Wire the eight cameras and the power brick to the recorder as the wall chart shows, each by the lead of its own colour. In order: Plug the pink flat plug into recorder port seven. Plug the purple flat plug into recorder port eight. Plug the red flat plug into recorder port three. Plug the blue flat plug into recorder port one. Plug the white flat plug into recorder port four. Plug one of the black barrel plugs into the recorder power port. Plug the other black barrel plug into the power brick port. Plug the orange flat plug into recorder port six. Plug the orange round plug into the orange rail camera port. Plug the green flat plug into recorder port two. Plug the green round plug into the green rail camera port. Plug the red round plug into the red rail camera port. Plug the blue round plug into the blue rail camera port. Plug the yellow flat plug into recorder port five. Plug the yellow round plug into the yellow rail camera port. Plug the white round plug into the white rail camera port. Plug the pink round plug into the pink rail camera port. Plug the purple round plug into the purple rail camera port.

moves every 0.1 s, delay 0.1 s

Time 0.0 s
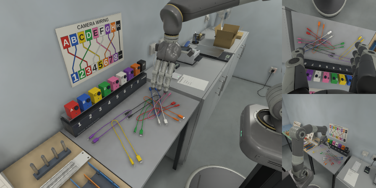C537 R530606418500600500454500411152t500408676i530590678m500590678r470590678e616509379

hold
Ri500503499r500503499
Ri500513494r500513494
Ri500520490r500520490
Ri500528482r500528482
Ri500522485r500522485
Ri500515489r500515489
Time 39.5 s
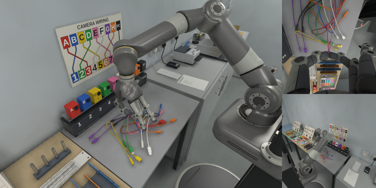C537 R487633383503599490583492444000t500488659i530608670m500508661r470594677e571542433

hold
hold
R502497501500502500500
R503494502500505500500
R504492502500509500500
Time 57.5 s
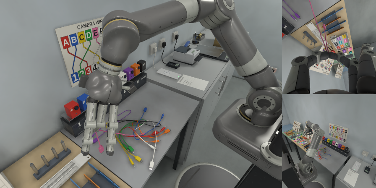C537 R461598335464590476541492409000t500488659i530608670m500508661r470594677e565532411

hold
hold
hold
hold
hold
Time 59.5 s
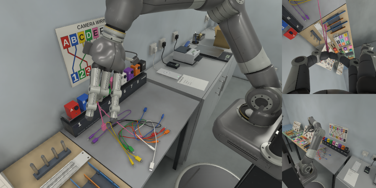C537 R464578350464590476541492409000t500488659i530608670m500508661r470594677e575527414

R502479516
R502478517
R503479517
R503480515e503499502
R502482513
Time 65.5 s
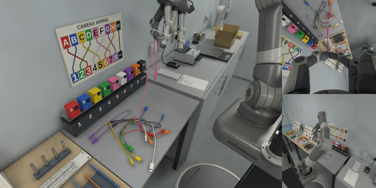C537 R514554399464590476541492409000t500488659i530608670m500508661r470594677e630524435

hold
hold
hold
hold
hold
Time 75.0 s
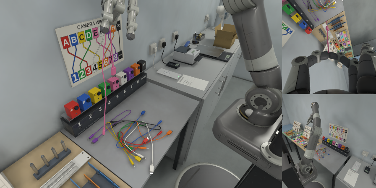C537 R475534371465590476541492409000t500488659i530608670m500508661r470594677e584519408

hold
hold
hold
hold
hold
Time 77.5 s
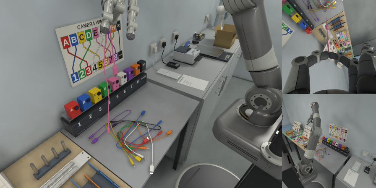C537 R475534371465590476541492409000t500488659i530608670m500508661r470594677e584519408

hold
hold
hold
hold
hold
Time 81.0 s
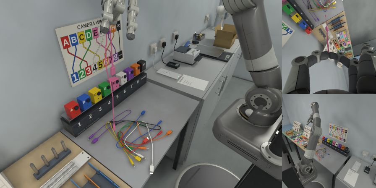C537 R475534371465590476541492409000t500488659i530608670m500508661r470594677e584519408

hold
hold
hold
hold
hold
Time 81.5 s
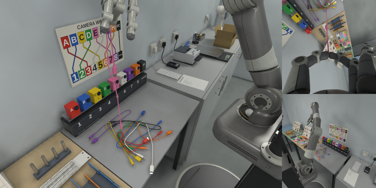C537 R475534371465590476541492409000t500488659i530608670m500508661r470594677e584519408

hold
hold
hold
hold
hold
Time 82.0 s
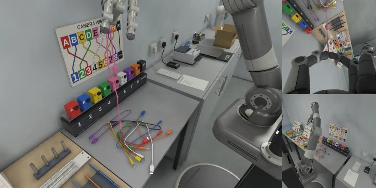C537 R475534371465590476541492409000t500488659i530608670m500508661r470594677e584519408

hold
hold
hold
hold
hold
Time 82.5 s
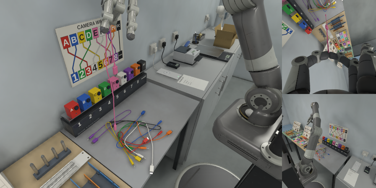C537 R475534371465590476541492409000t500488659i530608670m500508661r470594677e584519408

hold
hold
hold
hold
hold
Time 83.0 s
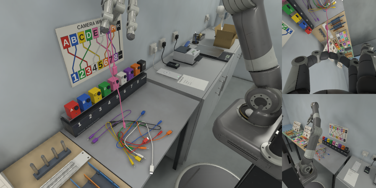C537 R475534371465590476541492409000t500488659i530608670m500508661r470594677e584519408

hold
hold
hold
hold
hold
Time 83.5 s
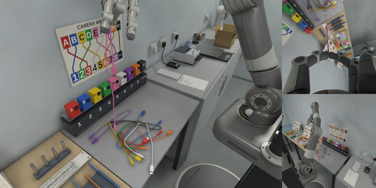C537 R475534371465590476541492409000t500488659i530608670m500508661r470594677e584519408

hold
hold
hold
hold
hold
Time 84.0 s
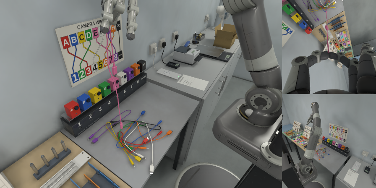C537 R475534371465590476541492409000t500488659i530608670m500508661r470594677e584519408

hold
hold
hold
hold
hold
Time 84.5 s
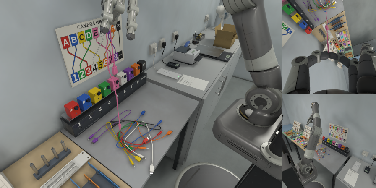C537 R475534371465590476541492409000t500488659i530608670m500508661r470594677e584519408

hold
hold
hold
hold
hold
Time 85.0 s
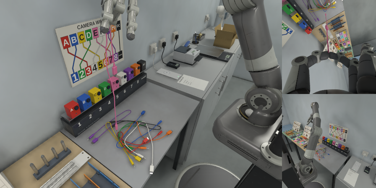C537 R475534371465590476541492409000t500488659i530608670m500508661r470594677e584519408

hold
hold
hold
hold
hold
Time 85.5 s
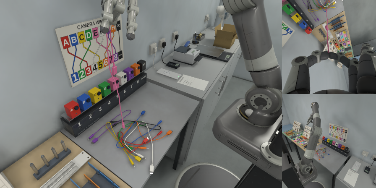C537 R475534371465590476541492409000t500488659i530608670m500508661r470594677e584519408

hold
hold
hold
hold
hold
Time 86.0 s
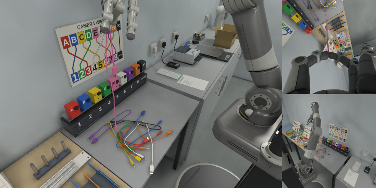C537 R475534371465590476541492409000t500488659i530608670m500508661r470594677e584519408

hold
hold
hold
hold
hold
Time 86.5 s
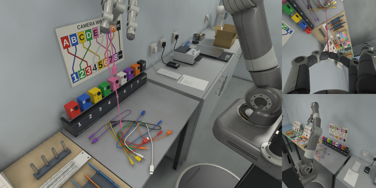C537 R475534371465590476541492409000t500488659i530608670m500508661r470594677e584519408

hold
hold
hold
hold
hold
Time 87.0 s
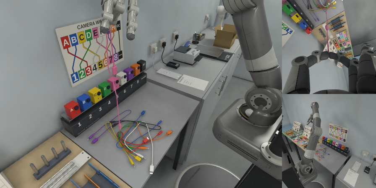C537 R475534371465590476541492409000t500488659i530608670m500508661r470594677e584519408

hold
hold
hold
hold
hold
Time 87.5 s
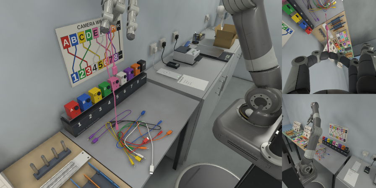C537 R475534371465590476541492409000t500488659i530608670m500508661r470594677e584519408

hold
hold
hold
hold
hold
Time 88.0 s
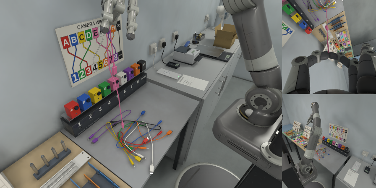C537 R475534371465590476541492409000t500488659i530608670m500508661r470594677e584519408

hold
hold
hold
hold
hold
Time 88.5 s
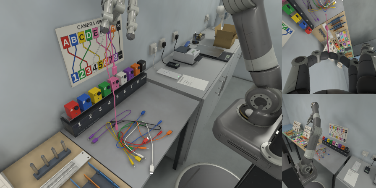C537 R475534371465590476541492409000t500488659i530608670m500508661r470594677e584519408

hold
hold
hold
hold
hold
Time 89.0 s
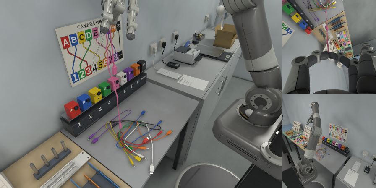C537 R475534371465590476541492409000t500488659i530608670m500508661r470594677e584519408

hold
hold
R505501505500501499500
R510502510501501498500
R516503517501502497500
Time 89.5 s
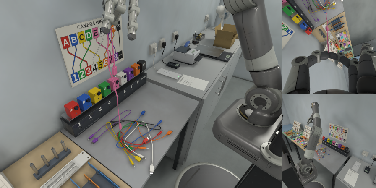C537 R478534374466591477540492409000t500488659i530608670m500508661r470594677e586519408

R521504521501503496500e519495508
R527506528502504495500e526493508
R533507534502505494500e531491504
R536508536502505493500e532492501
R537508536503505493500e530493499
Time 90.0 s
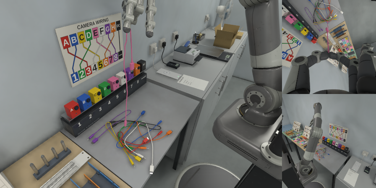C537 R493538389472594482532491406000t500488659i530608670m500508661r470594677e601514412

R536509536503506493500
R536509536502506492500
R537509537502505492500
R537509537503505492500e522497499
R538510536503506492500e521502511
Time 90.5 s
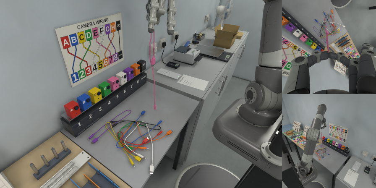C537 R515543412483598490519493402000t500488659i530608670m500508661r470594677e617511410

R538510534502505493500e523504514
R538512532501505494500
R539512529501505494500
R538512526501504495500
R536513525500504495500
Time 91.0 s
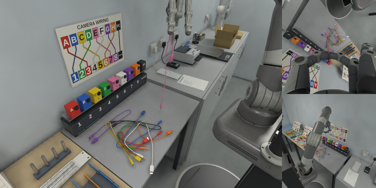C537 R534549427490599492511493401000t500488659i530608670m500508661r470594677e633514416

R534512524500504495500
R532511522500503496500
R531511521500503496500
R530511521500504496500
R528511520501504496500
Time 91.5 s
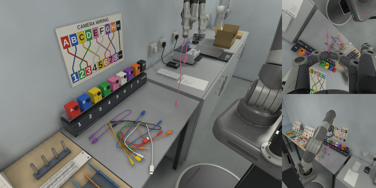C537 R552556439496600493503493400000t500488659i530608670m500508661r470594677e646517420

R526511518501503497500
R525512516500502497500
R523513516500502497500
R518515512
R513517507
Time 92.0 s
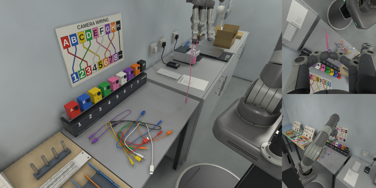C537 R565563448500600493499493400000t500488659i530608670m500508661r470594677e655521421

R506518500500499500500
R499517494
R494516489500498500500
R491514485500498501500
R490513484500497502500
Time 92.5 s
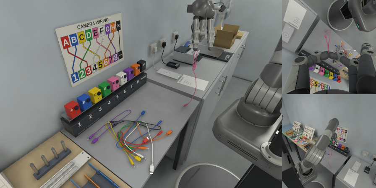C537 R565573444499600493501493400000t500488659i530608670m500508661r470594677e658524424

R489513484
R488515483500497501500e497501503
R486516482500496501500e496497498
R485517483500496502500e495498501
R484519485499496502500e494501507
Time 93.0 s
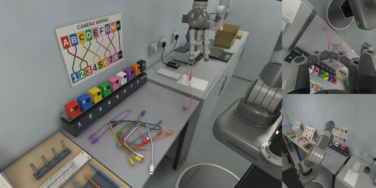C537 R557581435498600494508494400000t500488659i530608670m500508661r470594677e656524426

R484522487499495502500
R483523488499494502500
R481524491500493503500
R480526495500494503500
R480527500499494502500
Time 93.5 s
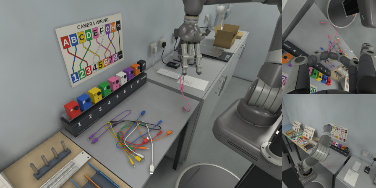C537 R547595429496600493519494402000t500489659i530608670m500508661r470594677e649525432

R480526504499494502500
R479526509500495503500
R480525513500496503500
R480524515500496502500
R481524517500496502500
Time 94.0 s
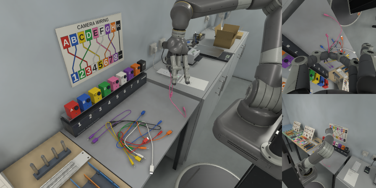C537 R536609434494599491528493404000t500489659i530608670m500508661r470594677e638528440

R482524519500495502500
R484523522500495502500
R486522523500496501500
R488521524500496501500
R489519524500496501500
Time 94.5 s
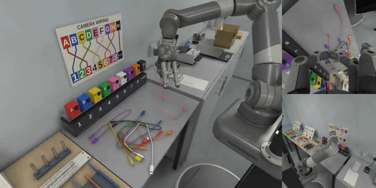C537 R527622445494599489537492407000t500489659i530608670m500508661r470594677e629536449

R491518525501496501500
R493518524501496501500
R495519522501496500500
R500521518501496500500
R505523513501496501500
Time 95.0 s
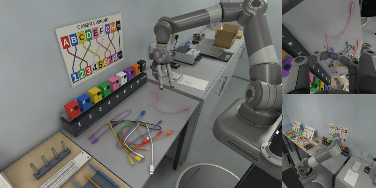C537 R524633458494599489544493410000t500489659i530608670m500508661r470594677e624542455

R512523506500496501500e509512509
R517522500500496500500e513510507
R519521496501496500500
R519521493500496500500
R519522492500496500500
